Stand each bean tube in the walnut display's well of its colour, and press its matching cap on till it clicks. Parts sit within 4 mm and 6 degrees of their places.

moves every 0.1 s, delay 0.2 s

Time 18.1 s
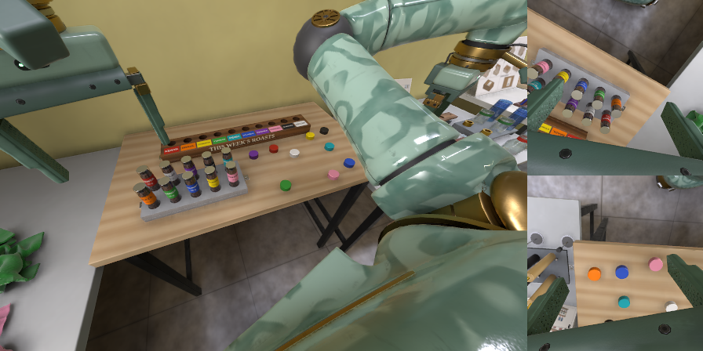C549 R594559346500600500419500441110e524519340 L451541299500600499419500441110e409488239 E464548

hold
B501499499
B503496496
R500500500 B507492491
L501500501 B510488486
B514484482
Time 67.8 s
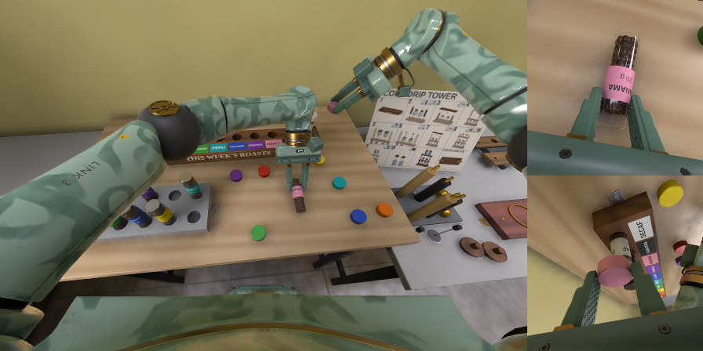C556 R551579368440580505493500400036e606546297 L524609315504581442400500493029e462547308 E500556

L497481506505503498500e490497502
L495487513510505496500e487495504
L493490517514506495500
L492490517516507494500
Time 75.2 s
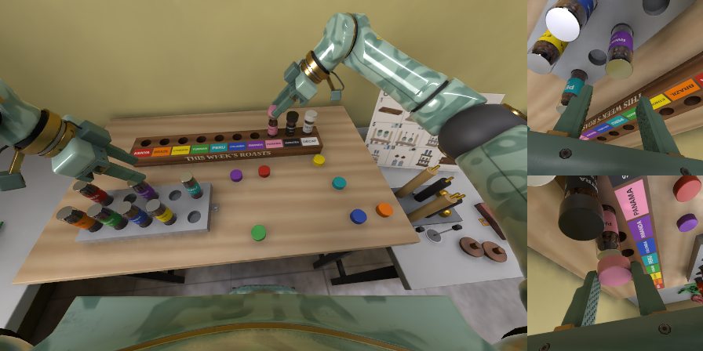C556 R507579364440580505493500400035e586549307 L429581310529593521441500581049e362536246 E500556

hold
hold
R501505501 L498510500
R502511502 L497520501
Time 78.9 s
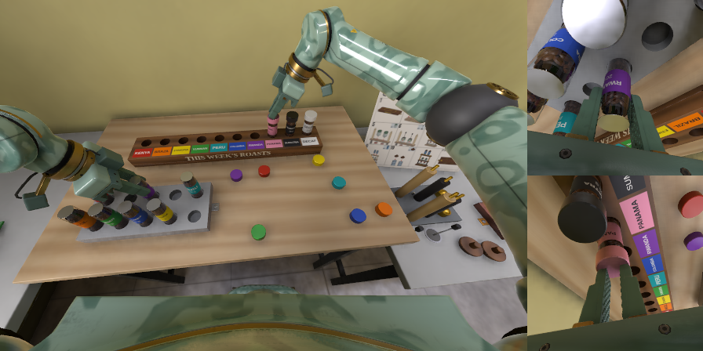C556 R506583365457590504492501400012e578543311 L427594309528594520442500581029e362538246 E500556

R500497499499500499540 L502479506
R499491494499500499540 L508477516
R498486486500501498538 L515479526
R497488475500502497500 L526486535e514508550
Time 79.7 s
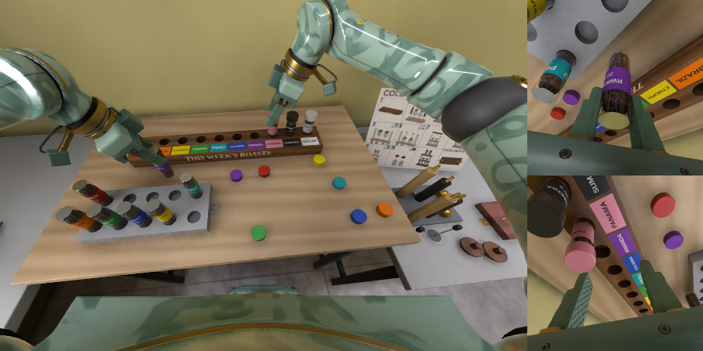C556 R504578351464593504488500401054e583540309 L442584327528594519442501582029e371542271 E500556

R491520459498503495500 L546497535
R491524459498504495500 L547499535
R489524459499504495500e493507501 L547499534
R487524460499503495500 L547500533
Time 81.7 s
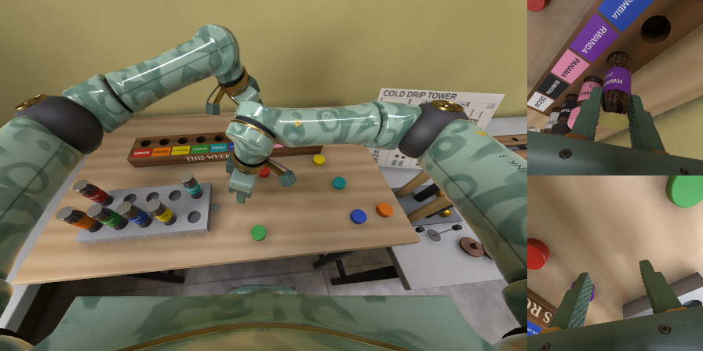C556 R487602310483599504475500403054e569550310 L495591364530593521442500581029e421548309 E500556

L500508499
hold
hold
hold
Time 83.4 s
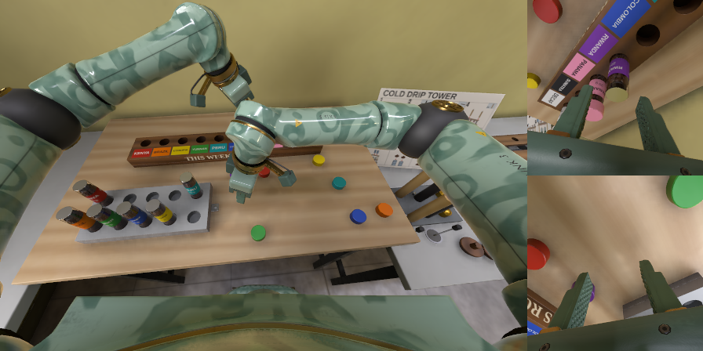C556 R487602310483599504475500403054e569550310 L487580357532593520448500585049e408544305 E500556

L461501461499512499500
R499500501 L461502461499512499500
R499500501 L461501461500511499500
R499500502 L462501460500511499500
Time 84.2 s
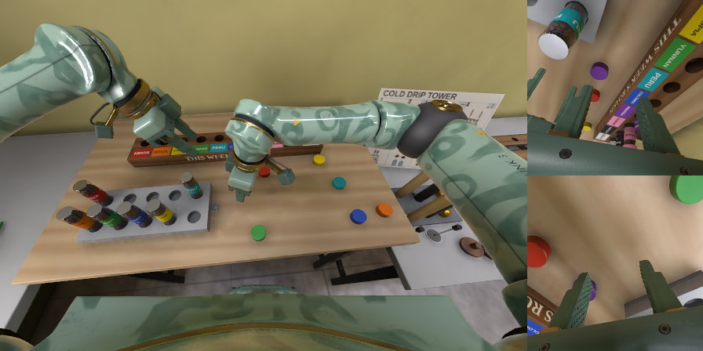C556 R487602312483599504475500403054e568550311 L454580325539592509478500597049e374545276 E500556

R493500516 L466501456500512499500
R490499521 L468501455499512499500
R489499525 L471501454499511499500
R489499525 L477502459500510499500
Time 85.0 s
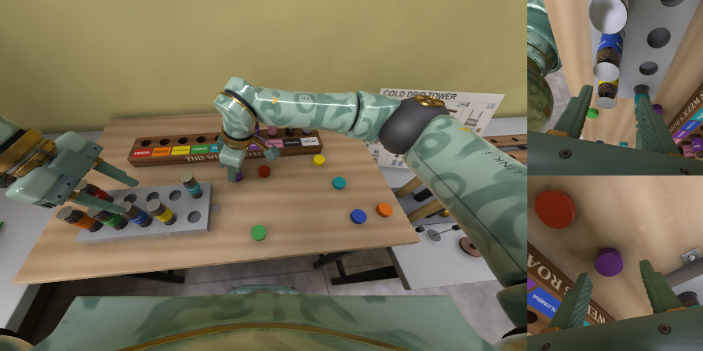C556 R480602328483599504475500403054e560549311 L431581292542591498507499600049e361533237 E500556

L500500499
hold
hold
hold
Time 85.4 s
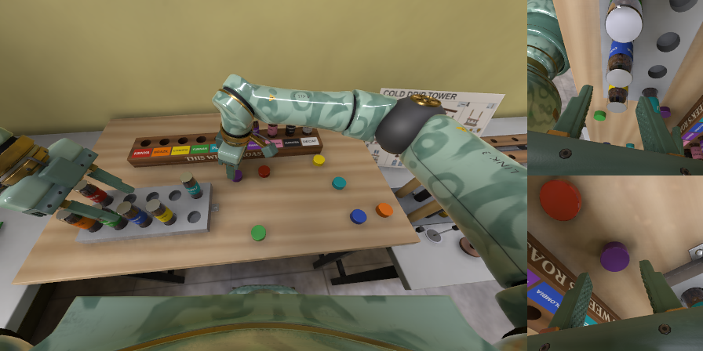C556 R479602329483599504475500403054e560549311 L431581291542591497508500600049e361533236 E500556

R499507499
R498515499
R498518499
R500516500
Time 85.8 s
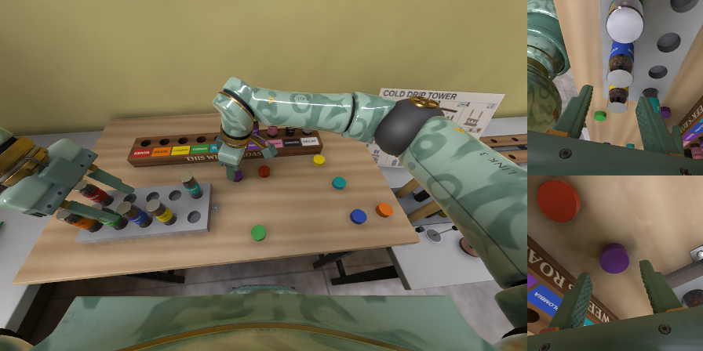C556 R479605328483599504475500403054e559551311 L431581291542591497507500600049e361533236 E500556

R501513500
R500508500
R500504499
hold
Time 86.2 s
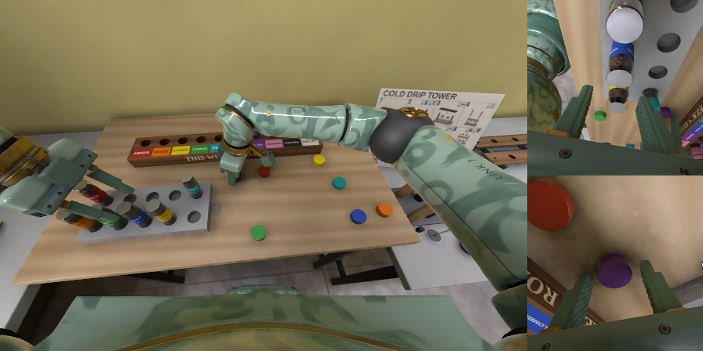C556 R479611328483599504475500403054e559554310 L431581291542591497507500600049e361533236 E500556

hold
R500499500500500500470
hold
hold
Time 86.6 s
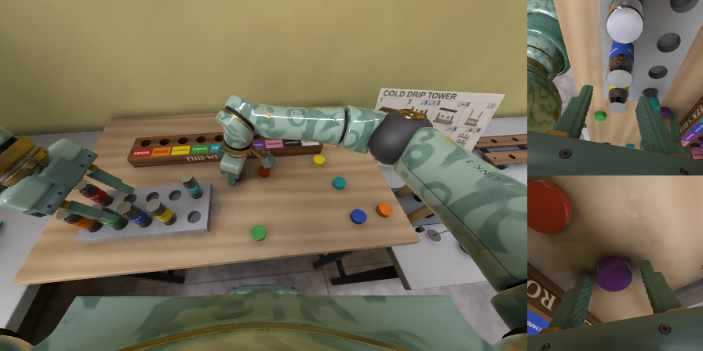C556 R479611328483599504475500403054e559554310 L431581291542591497507500600049e361533236 E500556

hold
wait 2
R500489499
R501477501
R504467509501501502500
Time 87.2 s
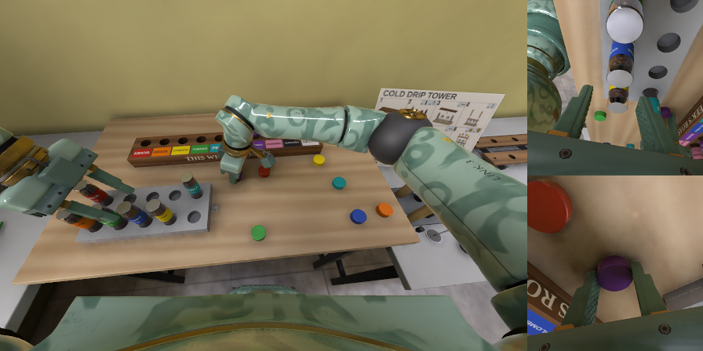C556 R479611328483599504475500403036e559553310 L431581291542591497507500600049e361533236 E500556

R508462518501502503500
R512459527501504504500
R513458532502505505500
R514460533502505506500
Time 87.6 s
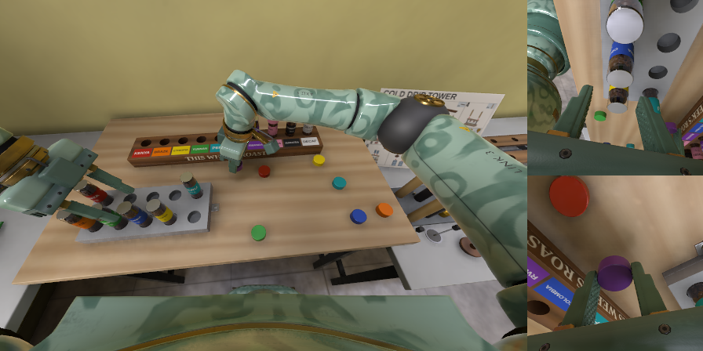C556 R481596334480598506473500404036e562545312 L431581291542591497507500600049e361533236 E500556

R515464533502505506500
R516475538503506507500
R517486542503506507500
R516497537502505506500
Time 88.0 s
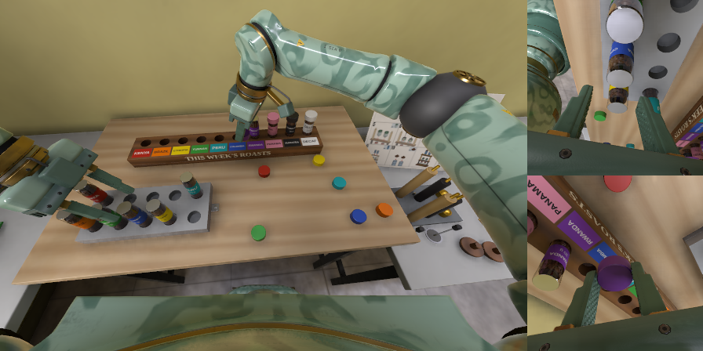C556 R487580348473596510466500406036e568539312 L431581291542591497507500600049e361533236 E500556

R512502527502504504500
R506503514502503502500
hold
hold
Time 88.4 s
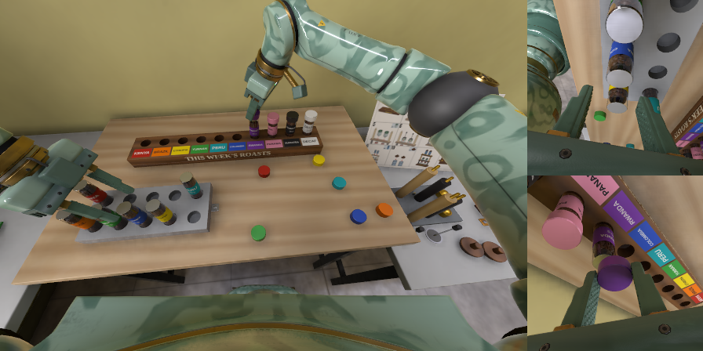C556 R493579362466593515459500409036e569540312 L431581291542591497507500600049e361533236 E500556

hold
hold
hold
R501506500 L498510500
R501512501 L496520501
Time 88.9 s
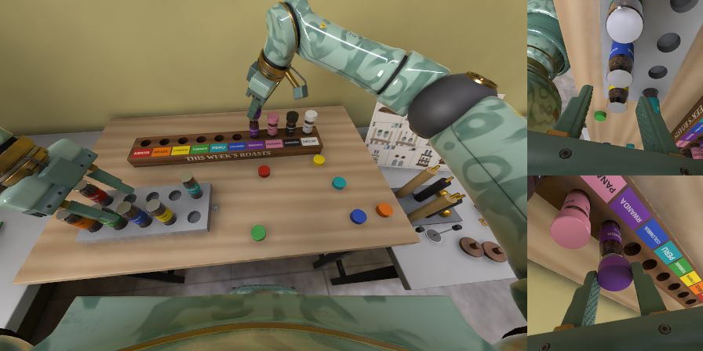C556 R493580362466593516459500409036e569540312 L431581291542591497507500600049e361533236 E500556

R498511502 L496525501
R495505502 L498524500
R496503501498500495500 L500519499
R499504500495500490500 L500512499500500500472
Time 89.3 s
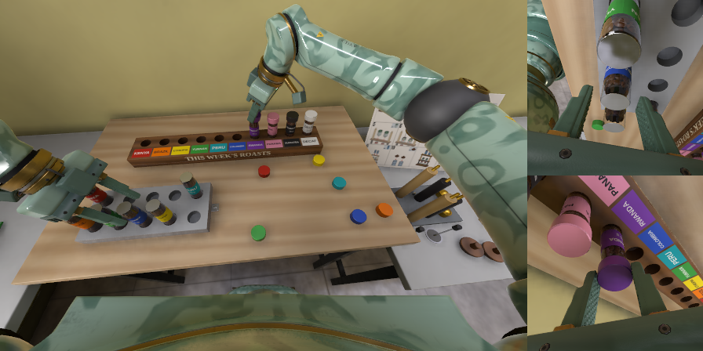C556 R492583363466593515459500409036e568543312 L429591291542591497508500600049e361533236 E500556

R500506500494500487500 L500505500
R501507499495500488500
R501504499497500492500
hold
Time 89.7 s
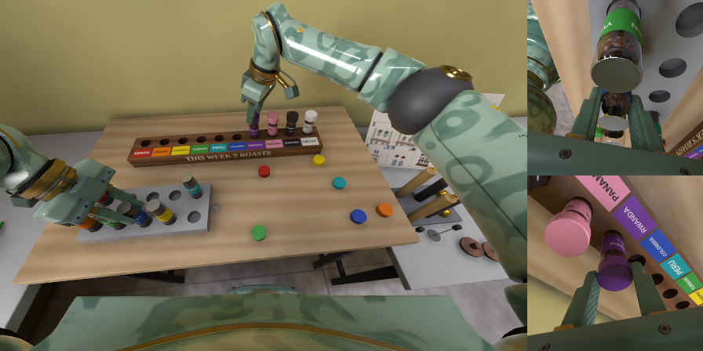C556 R492586363481598508459500409036e558538312 L429594291543590496508500600029e361534237 E500556

hold
R500501500500500500513 L500501500500500500490
hold
hold
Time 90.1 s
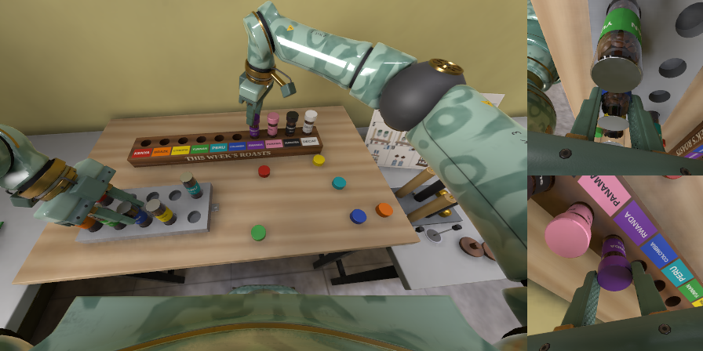C556 R492586363484598507459500409043e556537312 L429594291543590496508500600029e361534237 E500556

hold
R500498500
R498489501
R496482501
R496486500
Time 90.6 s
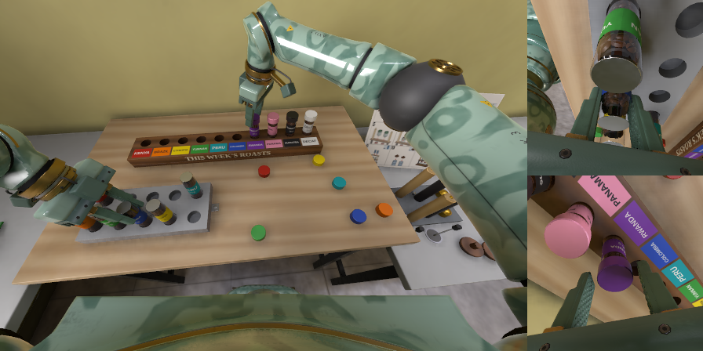C556 R492585364484598507459500409049e555536312 L429594291542590496508500600029e361534237 E500556

R498494500
R500499501
R500500500500500500464
hold
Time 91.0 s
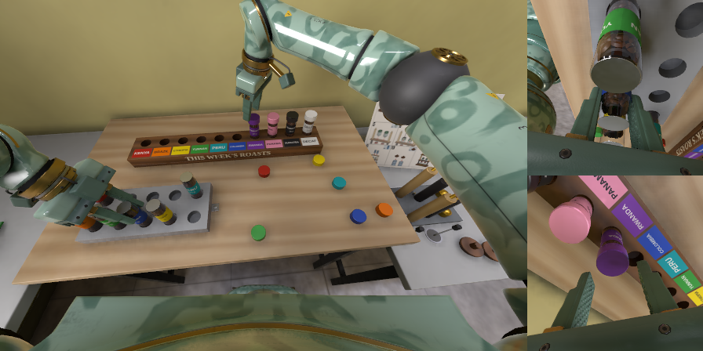C556 R491581364484598507459500409049e554534312 L429594291543590496508500600029e361534237 E500556

hold
hold
R500500500
R500503500
R500506500
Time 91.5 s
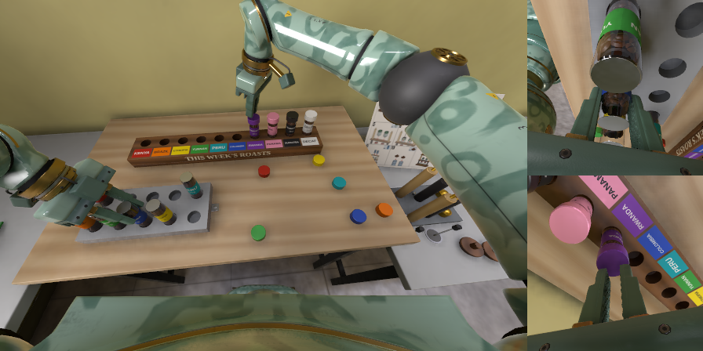C556 R491581364484598507459500409013e554534312 L429594291543590496508500600029e361534237 E500556

R500509500
R500510500
R500513500
R500516500
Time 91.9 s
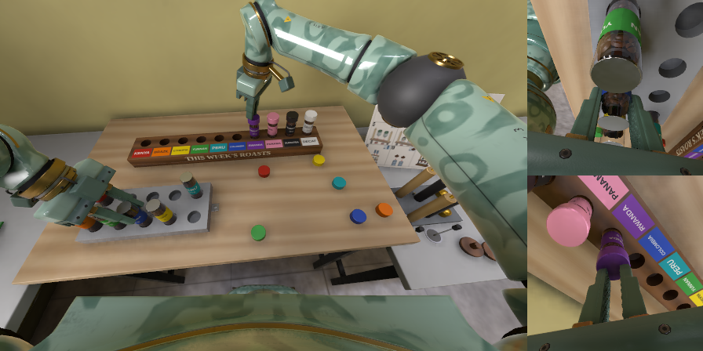C556 R491583364484598508459500409013e554535313 L429594292543590497508500600029e361534237 E500556

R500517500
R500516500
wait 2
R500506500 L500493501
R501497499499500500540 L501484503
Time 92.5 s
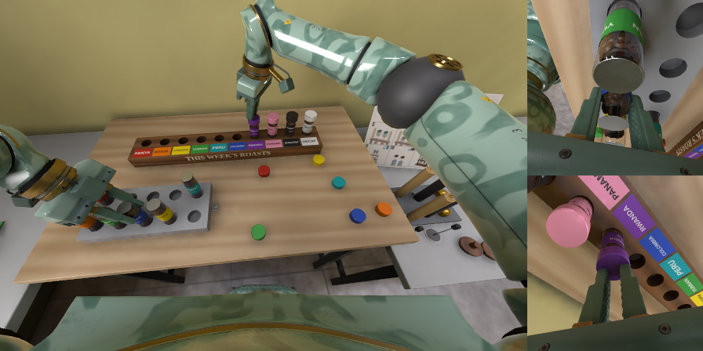C556 R491584364484598508459501409013e554535313 L429594292543590497508500600029e361534238 E500556

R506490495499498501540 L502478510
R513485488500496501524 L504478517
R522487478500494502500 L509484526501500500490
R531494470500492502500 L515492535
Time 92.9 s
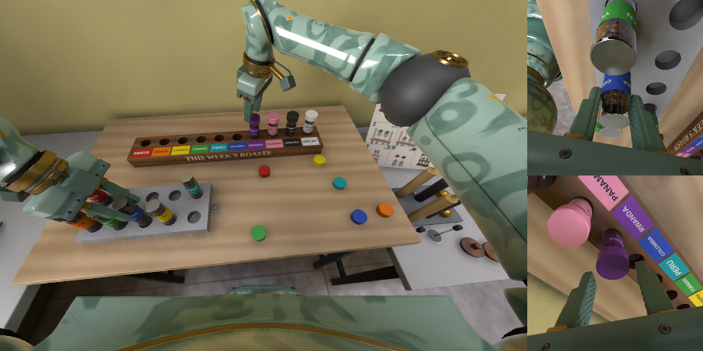C556 R493581362484598507461500408053e559533312 L430587294542590496508500600032e362535240 E500556

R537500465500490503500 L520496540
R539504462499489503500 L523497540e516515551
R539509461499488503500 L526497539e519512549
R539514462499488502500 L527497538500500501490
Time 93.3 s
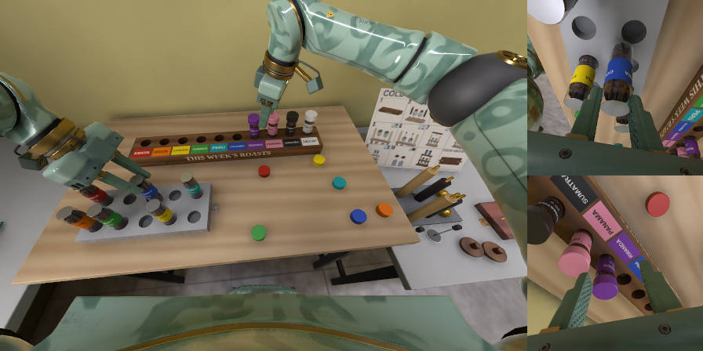C556 R505579350479598506472500404053e582536309 L436584309543590497508500600029e366543259 E500556

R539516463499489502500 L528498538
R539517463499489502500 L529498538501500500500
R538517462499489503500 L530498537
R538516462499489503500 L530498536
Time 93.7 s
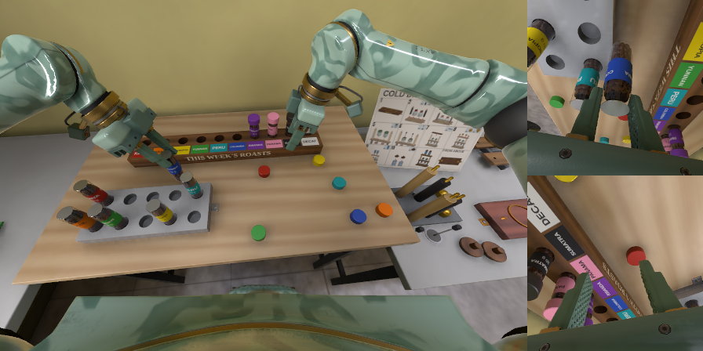C556 R522585334475597502488499401053e603541300 L448583325542591496508501600029e376547279 E500556

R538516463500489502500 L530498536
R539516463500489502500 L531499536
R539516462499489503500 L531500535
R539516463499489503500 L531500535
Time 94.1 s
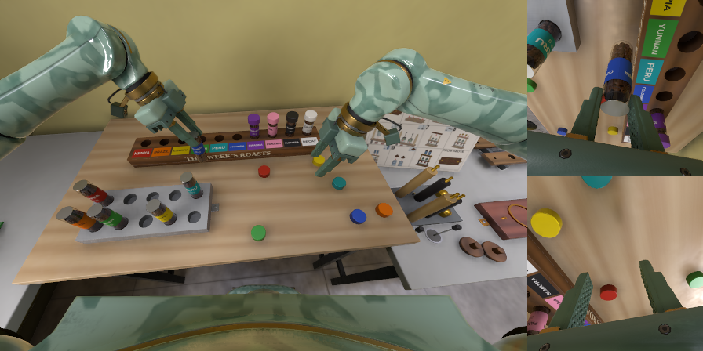C556 R538592319471596498504500400053e620545284 L461583341542591496508501600029e390548294 E500556

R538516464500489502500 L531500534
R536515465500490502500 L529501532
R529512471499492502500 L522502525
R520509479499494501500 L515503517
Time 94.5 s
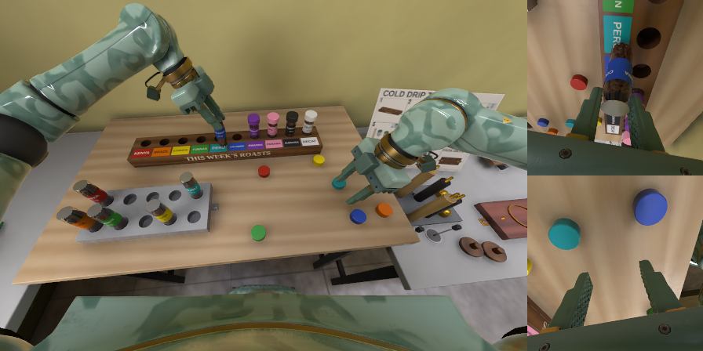C556 R554599304468595494520500402053e633544263 L474583355542591496508501600029e407547304 E500556

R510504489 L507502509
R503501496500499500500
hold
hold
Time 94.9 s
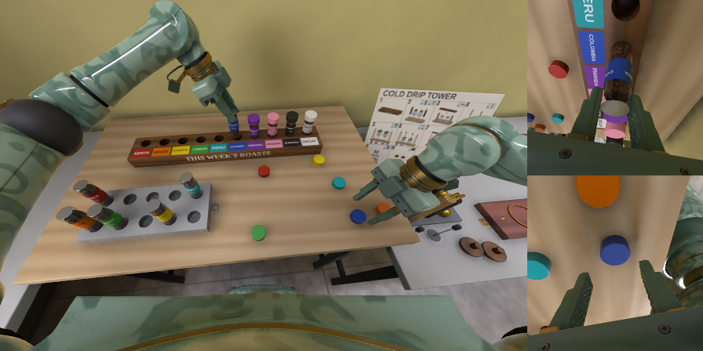C556 R561602296467594491527500404053e635543255 L480584361542591496508500600029e413547307 E500556

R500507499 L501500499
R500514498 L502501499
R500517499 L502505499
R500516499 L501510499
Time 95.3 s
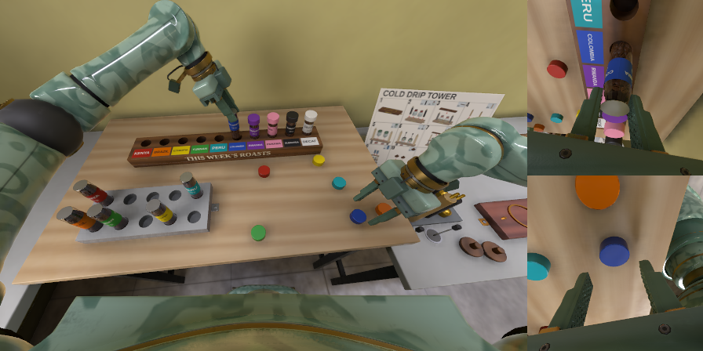C556 R561604296467594491527500404053e635543255 L480584361542591497508500600029e413547307 E500556

R500513499 L500513500
R500509500500500500471 L500512500
L500509499
L500508499
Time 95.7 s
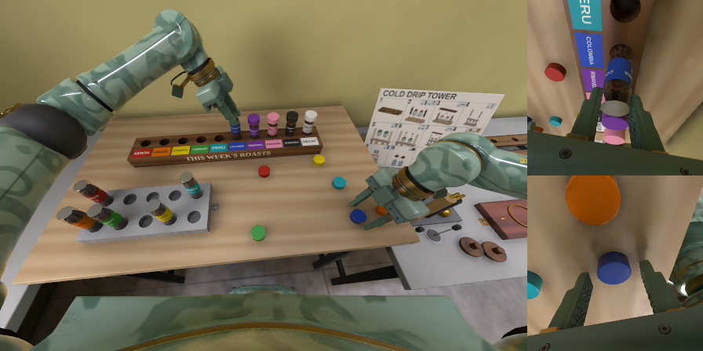C556 R561610296467594491527500404053e635545256 L481588361542591497508500600029e414550307 E500556

hold
hold
hold
hold
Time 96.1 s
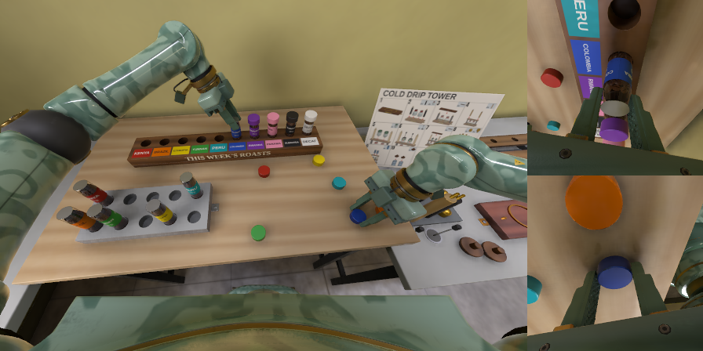C556 R561611296467594491527500404036e635545256 L481591361542591497508500600029e413551306 E500556

hold
L500500500500500500520
hold
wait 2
R496496502 L500496499
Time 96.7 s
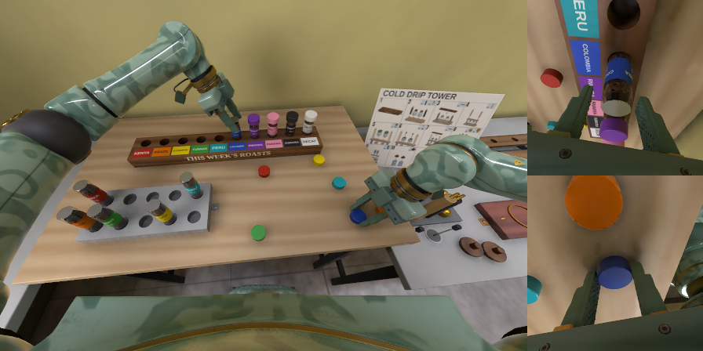C556 R561611296467594491527500404036e635545256 L481591361542591497508500600049e414551306 E500556

R490488507500501500500 L500491499
R479483516500503501500 L498485498
R467481526500504503500 L497480495500499500500
R459480532500505504500e478506544 L495480490500498500500
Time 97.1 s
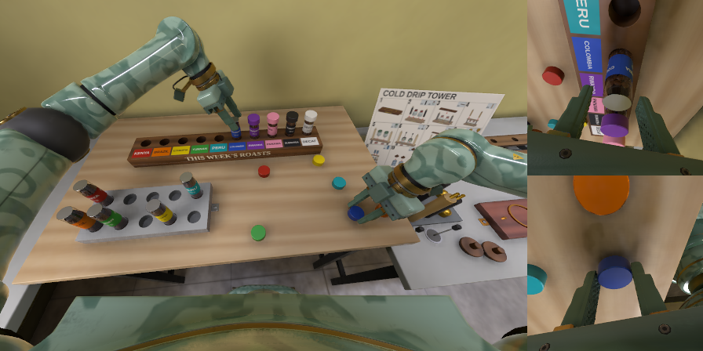C556 R557607299466594491525500403036e633546261 L480588361542591497508500600049e413549307 E500556

R456479534500505503500e475503546 L493483484500497501500
R456479534500505503500 L490490477500495501500
R456480533500506504500 L487495471500494501500
R456480533500506504500 L485499467499494501500
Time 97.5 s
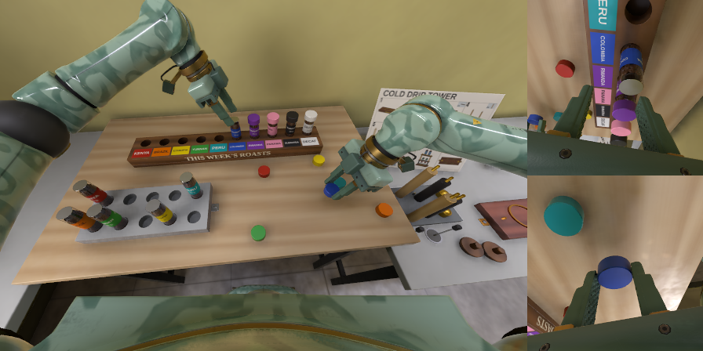C556 R539598314462592493518500402036e622548280 L478581355541591499503499600049e406546304 E500556

R457479534501506503500 L485500465499494502500
R457480534501505503500 L484501465499494502500
R457480534500505504500 L484501465499493501500
R456480534500506504500 L484501465499493501500
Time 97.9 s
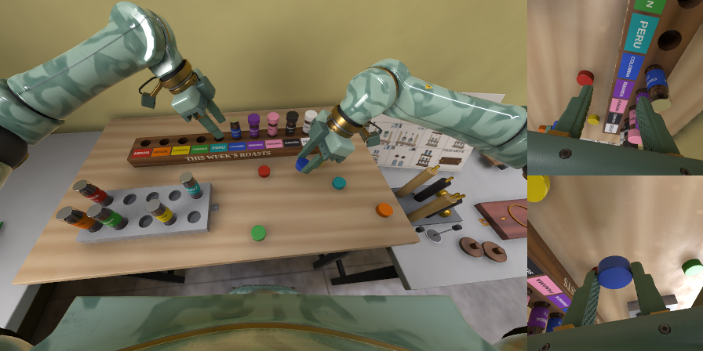C556 R521590328457590496510500401036e607548295 L471580341539592503493499600049e393545297 E500556

R456479535501506504500 L484501465499494502500
R457480535501506503500 L484501465499494502500
R457482535501506503500 L485501465499493502500
R456486535501506504500 L485501466499494502500
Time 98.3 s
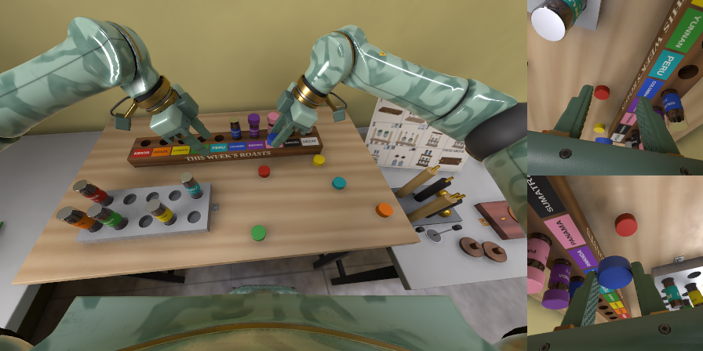C556 R502581343452588499502500400036e589545306 L464580327536593507483499599049e383544287 E500556

R456491536501506504500 L486501469499494501500
R462499532501505503500 L489502474499495501500
R471505524501504503500 L492502481499497501500
R483507515 L495501488
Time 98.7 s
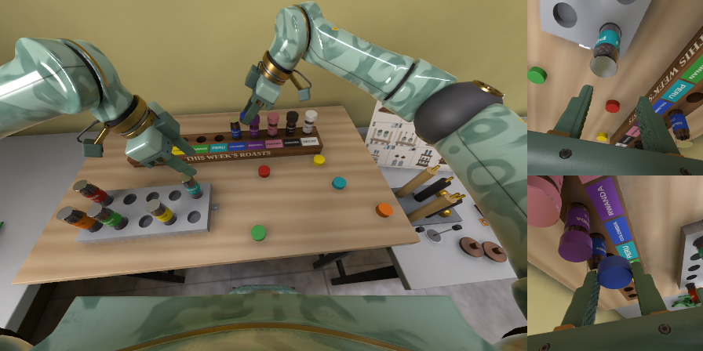C556 R484577357449586502495499400036e569543312 L459581314534594510474499597049e375542278 E500556

R494504507 L498500495499499500500
L500500499
R501500500500501500500 L501500500500500500500
hold
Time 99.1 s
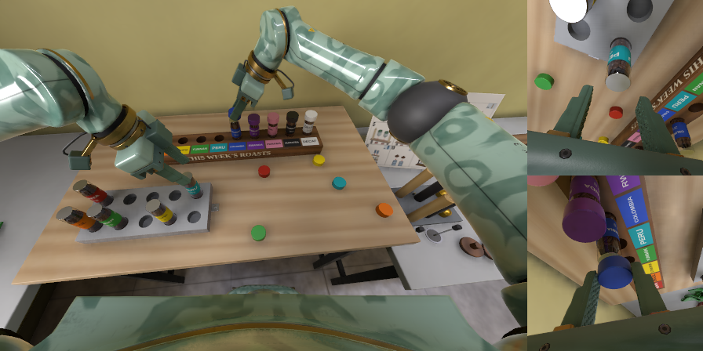C556 R479579361447585504493500400036e563543312 L457581311533594509473500596049e374542276 E500556

hold
R500507502 L499510499
R498512503 L499521499
R495510502 L499526500
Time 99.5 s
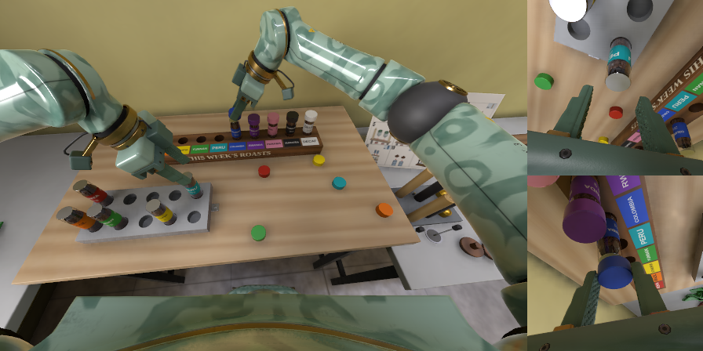C556 R479580361447585504492500400036e562544312 L457583311533594509473500596049e374543276 E500556

R494505501500500499500 L499524500
R496503500500500494500 L500518499
R498503499500500489500 L500511499500500500472
R500506499499500486500 L500505500
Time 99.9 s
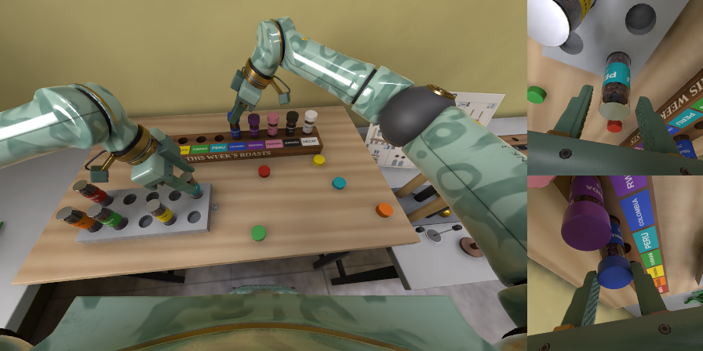C556 R477584362450587503492500400036e558544312 L457593311533594509473500596049e373547274 E500556

R502508500499500486500
hold
R501502500500500497500
hold
